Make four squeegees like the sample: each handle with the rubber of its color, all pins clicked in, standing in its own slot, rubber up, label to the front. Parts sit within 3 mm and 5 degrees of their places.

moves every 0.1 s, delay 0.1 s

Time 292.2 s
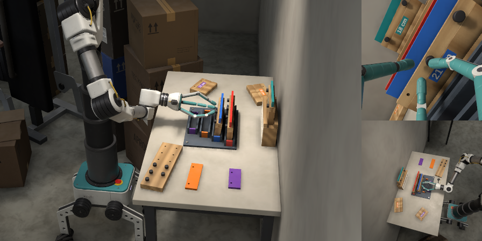C535 R533819734599512488488599501025t500481700i516509701m483509700e426773671

R468485485503500524500i502501500e482470462
R466483476504500533500i498498497e483458455
R470483466504500540500i497497496e487446451
R474487459505499544500e491437453
R477489457505499544500
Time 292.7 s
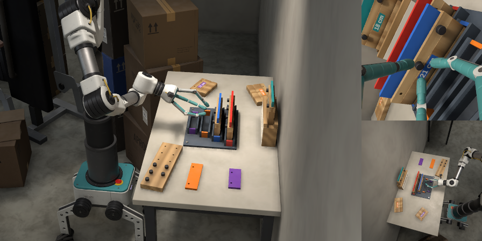C535 R522817726588545489455589506026t500481700i517511701m483509700e421761657

R479492457505499544500
R480493458505500543500
R481494458505500543500
R481495456505500542500
R480495453505500540500
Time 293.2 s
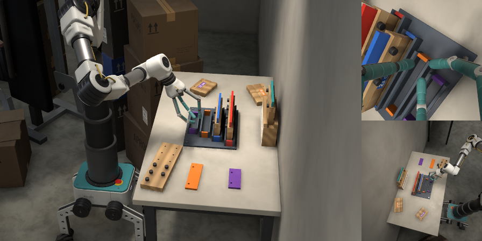C535 R512817708547588494413548510026t500481700i517510700m483509700e421737644

R478495449505500535500
R474495446504500528500
R471498441503500519500
R468503438
R467509436
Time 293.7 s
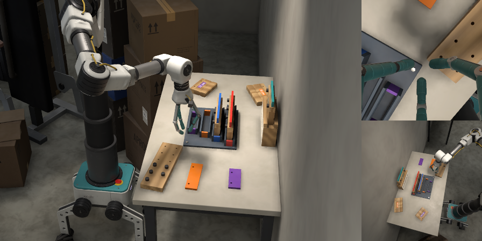C535 R499817684503600500401503512025t500481700i517510700m483509700e417723639

R467517436
R469523440
R473524446
R478522457
R484516470
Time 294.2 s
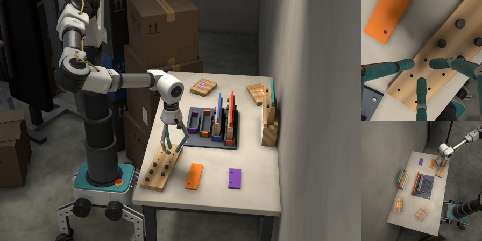C535 R487824661500600501401500512025t500481700i517510700m483509700e404719635

R489510482
hold
R497501497
hold
hold
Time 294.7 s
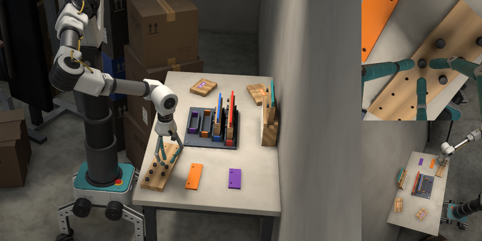C535 R483829652501600501401500512025t500481700i517510700m483509700e400717635

hold
R499502501
R499506502499500501500
R499512502
R499516502
R499515501
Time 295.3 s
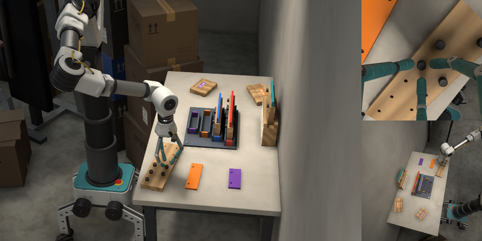C535 R483831652500600500401500512025t500481700i517510700m483509700e402719635

R499512501
hold
hold
hold
hold
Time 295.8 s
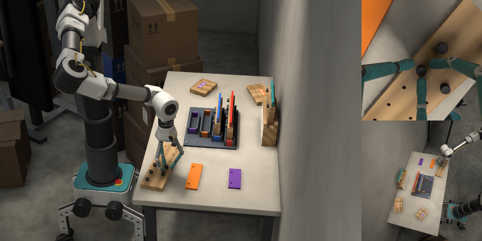C535 R483836652500600500401500512025t500481700i517510700m483509700e403720636

Rt500504500i498498500m503499500
Rt500506500i496497500m505498500
Rt500506500i496497500m505497500
Rt500506500i495498500m505497500
Rt500506500i495498500m505497500
Rt500501500i495498500m501499500
